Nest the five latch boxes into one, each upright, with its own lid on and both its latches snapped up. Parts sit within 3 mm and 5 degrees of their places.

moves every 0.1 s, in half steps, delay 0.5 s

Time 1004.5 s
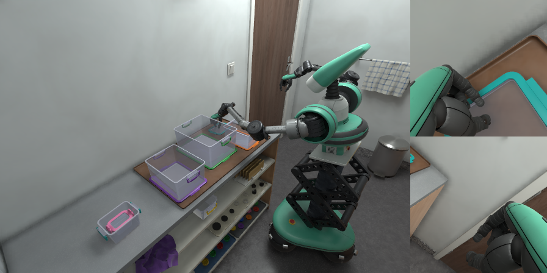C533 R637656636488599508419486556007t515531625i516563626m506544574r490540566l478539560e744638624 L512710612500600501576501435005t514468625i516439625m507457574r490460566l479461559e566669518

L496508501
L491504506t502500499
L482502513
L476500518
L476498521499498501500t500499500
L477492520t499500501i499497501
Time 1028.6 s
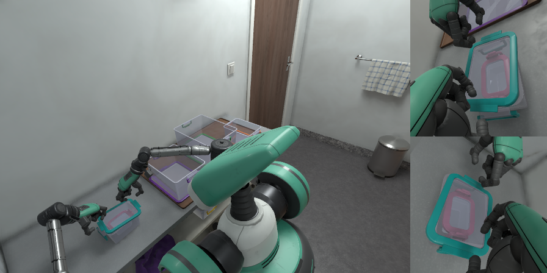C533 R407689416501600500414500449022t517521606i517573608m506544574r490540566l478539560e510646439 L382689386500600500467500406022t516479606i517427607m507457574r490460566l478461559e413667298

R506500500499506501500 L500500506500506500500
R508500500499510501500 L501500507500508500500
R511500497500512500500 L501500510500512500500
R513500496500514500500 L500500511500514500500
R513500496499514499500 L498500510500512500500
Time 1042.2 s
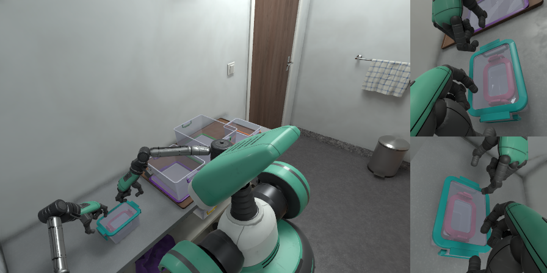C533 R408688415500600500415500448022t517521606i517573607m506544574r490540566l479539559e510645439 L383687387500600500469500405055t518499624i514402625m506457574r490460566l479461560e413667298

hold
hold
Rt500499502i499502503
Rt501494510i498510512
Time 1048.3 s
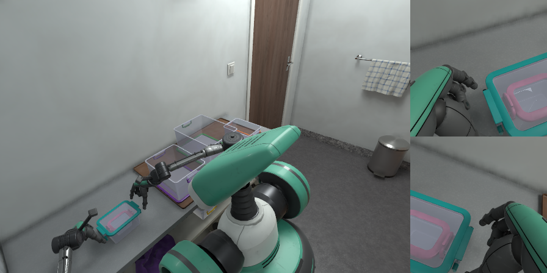C533 R411700420473591468422500563057t515497625i515596626m506543574r490540566l479540558e524645449 L380699382526591533578500437058t515503625i515403625m506457574r490460566l479461560e421666273

hold
R500498500
hold
hold
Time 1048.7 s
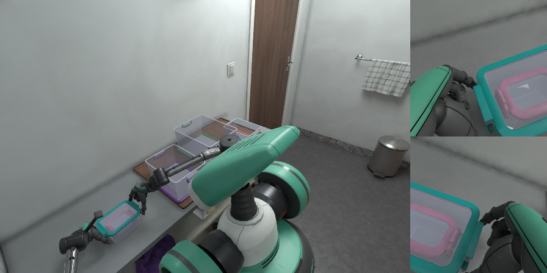C533 R409703417473591468422499563058t515497625i515596625m506543574r490540566l479539559e521646448 L382702384526591533578500437058t515503625i515403625m506457574r490460566l479461560e420667274

hold
Rt500504500i500494500 Lt500495500i500506500
Rt500510500 Lt500490500i500510500
Ri500494500 Lt500496501i500504501m500500499l500500499
Rt500503499i500494500 Lt500501500i500501500m501500500l501500500
Rt500498499i500498500 Lt500499500i500503500
Rt500503500i500494500m500500499r500500499 Lt500494500i500507500m500500498r500500498l500500498
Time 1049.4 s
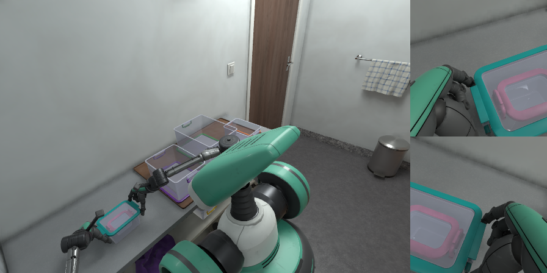C533 R409703417473591468422499563058t515497625i515596625m506543574r490540566l479539559e521646448 L383702385526591533578500437058t515503625i515403625m506457574r490460566l479461560e420667274

Rt500506501m500500497r500500497l500500497 Lm500500497r500500497l500500497
Rt500508501i500492501
R503500503m500500497r500500497 L500498497m500500497r500500497l501500497
R506498506t500507500i500492500m500500497r500500497l501501498 L497498494m500500497r500500497
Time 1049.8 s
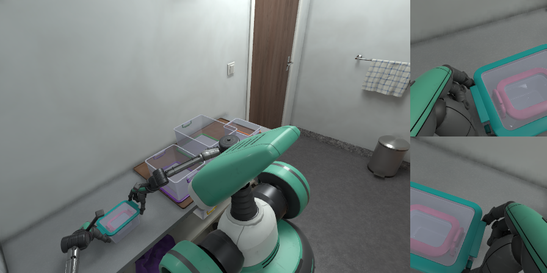C533 R409703417473591468422499563047t515504624i515589625m506543574r490540566l479539559e521646448 L383702385526591533578500437050t515498625i515410626m506457574r490460566l479461559e420667274

R508498509m500500497l501501498 L493496490m500500497l500499498
R510494510m500500497r500501497 L490494490m500500497r500499498
R510490510 L490490490
R508486509m500501498l500500499 L493486490
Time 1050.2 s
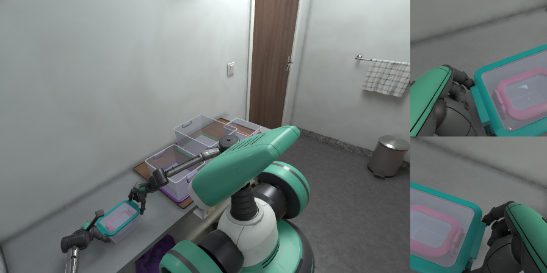C533 R409703417473591468422499563046t515504625i515588625m506543572r490540563l478540556e521646448 L383702385526591533578500437047t515496625i515412626m506457571r490460563l479461557e420667274

R507486507 L495486491
R506486506 L497486494
R503488503 L497490497
L499494499
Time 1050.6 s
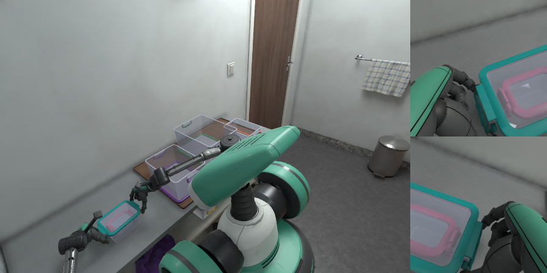C533 R411702418473591468422499563047t515504624i515587625m506544568r490541561l479541554e523646449 L381701383526591533578500437047t515496625i515412626m506457568r490459560l479460554e421666273

hold
hold
Rt499504500i500497500 Lt500498500i500502500
Rt501500500i500500501 Lt501500500i500501500
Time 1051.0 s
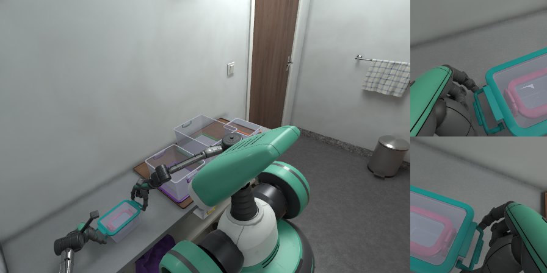C533 R412700420473591468422499563047t516504624i515587625m506545567r490541560l478541554e524645450 L380699381526591533578500437047t515496625i515412626m506457567r490459560l479460554e421665272

Rt500499500i500501500 Lt500501500i500499500
Rt500498500i500501500 Lt500502500i500498500
Rt500497500i500502499 Lt499502500i500497500
Rt500497500i500503500 Lt500503500i500497500
Rt500494500i500508500m500499503r500500502l500500502 Lt500503500i500495500m500500503r500500502l500500502
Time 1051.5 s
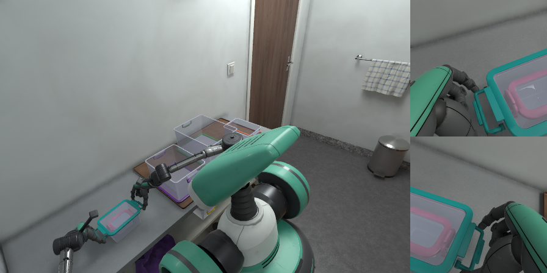C533 R412699420473591468422499563047t515504624i515588625m506545567r490541560l478541554e524645450 L380699381526591533578500437047t515496625i515412626m506457567r490459560l479460554e420665272

Rt500496500i500506500m500499505r500499503l501498503 Lt500503500m500500505r500500503
Rm500500505r500498503 Li500497500m500500506r500500503l500500503
Rm500500504r500499503l501499503 Li500498500r499500503
R504500504m500500503l500500502 L499500496t500501500l500500502
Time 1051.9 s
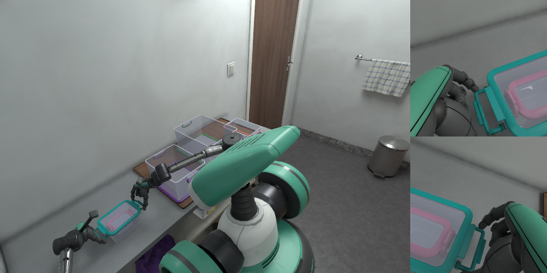C533 R412699420473591468422499563051t515501624i515590625m506545567r490541560l478541554e524645450 L380699381526591533578500437051t515499625i515409626m506457567r490459560l479460554e420665272

R511504512r500500502l500500502 L492502488m500500501r500500502
R514506517r500500502l500500502 L486506483m500500501r500500502
R515510519r500501501 L486508483l501501501
R511508514r500501501 L489508486r500501501
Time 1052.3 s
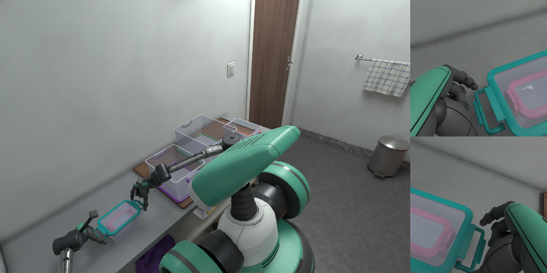C533 R412699420473591468422499563058t515497624i515596625m506544571r490539563l479539556e524645450 L380699381526591533578500437056t515502625i515404626m506457572r490459563l478460557e420665272

hold
R501500501
R501500499
hold
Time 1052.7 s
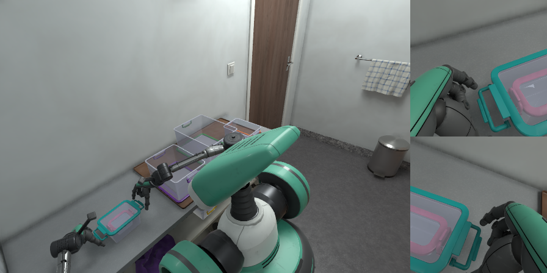C533 R414700422473591468422499563058t515497624i515596625m506544574r490539565l479539559e527645451 L378700379527591533578500437058t515503625i515403626m506457574r490459565l478460558e421664271

hold
hold
Rt499506500i500493500 Lt500496500i500504500
Rt499511500i500487500 Lt500490500i500510500
Rt499512500i500487500 Lt500490500i500510500
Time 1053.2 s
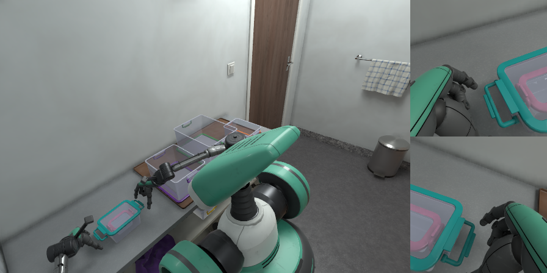C533 R415701424473591468422499563058t515497624i515596625m506544574r490540566l479539560e528646452 L377700378526591533578500437058t515503625i515403626m506457574r490460566l479461559e421664270

Rt500511500i500487500 Lt500491499i500509499
Rt500511500i500494500 Lt500491500i500509500
Rt500510500i500495500 Lt500490500i500511500
Rt501500500 Lt500498500i500503500
Rt501507499i501488499m500500499r500500498l500500499 Lt500489499i501511499m500500498r500500498l500500499
Rt500501500i500497500m500500501r500500501l501500500 Lt500499500i500502500m500500501r500500501l500500501
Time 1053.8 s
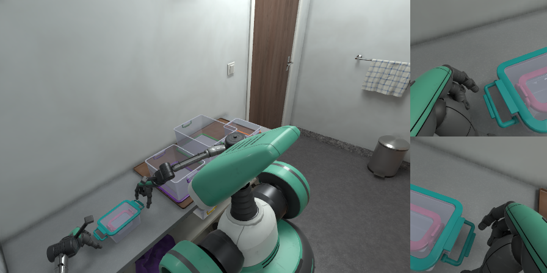C533 R415701424473591468422499563041t515507624i515584625m506544574r490540566l479539559e528646452 L377700378526591533578500437044t515494625i515413626m506457574r490460566l479461559e421664270

Rt500507499i501494499m500500499r500500499 Lt500497500i500502500m500500501r500500501l500500501
Rt499500500i500504500m500500501r500500501l500500501 Lm500500501r500500501l500500501
hold
R499504499t500498500i499503501e496494498 L503502503
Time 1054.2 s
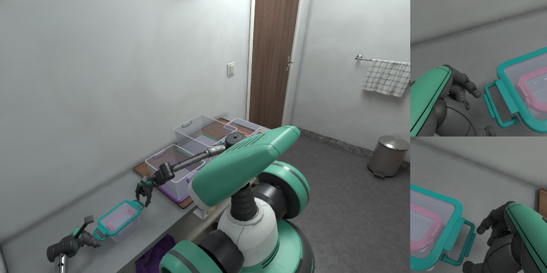C533 R415701424473591468422499563030t515515625i515577625m506544574r490540566l479539559e528646452 L377700378526591533578500437031t515486625i515422626m506457574r490460566l479461559e421664270

R494516494499498499500 L510510510500498500500
R495514491 L511508514e497502508
R497500494 L508498512
R499484496 L506486506
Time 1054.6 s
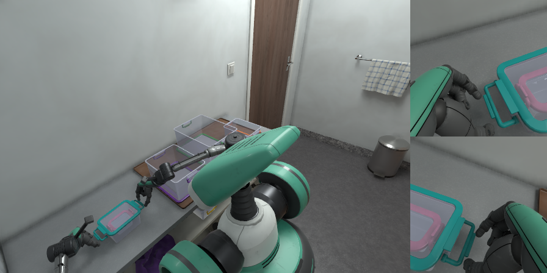C533 R415701424473591468422499563023t515520624i516573625m506544574r490540566l479539560e528646452 L377700378526591533578500437026t515482625i515425625m506457574r490460566l479461560e421664270

R500478497 L506480503
R499472496t501500501 L503474503
R497472494 L504476504
R496476496 L506478506
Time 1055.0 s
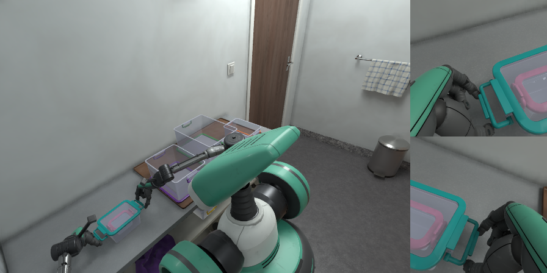C533 R414703423474591467422500562026t515518624i515575625m506543574r490540566l478539560e527645451 L378702380526591533578500438026t515482624i515425625m506457574r490460566l478461560e421664271

R494478494 L507478507
R493478493 L505480509
R493482490 L505484509
R493488490 L507490510499500499500
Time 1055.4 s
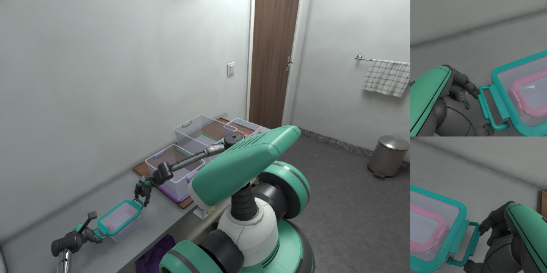C533 R414699422474591467422500562026t515518624i515575625m506543574r490540566l478539560e527644451 L379697381526591533578500438026t515482624i515425625m506457574r490460566l478461560e420664272

R493492490 L510494510
R492494488 L510498510
R490496487t501500499 L511498512
R490498484t503500499i501500500 L512498513
